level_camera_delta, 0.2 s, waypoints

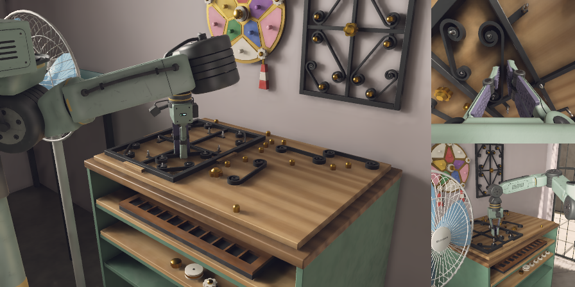R -102 441 1099, 0 100 0, -24 0 97, 14. Base. Camera 477, -1 36 93, 100 2 0

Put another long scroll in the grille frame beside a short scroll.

R500499500500500500501 B500500500
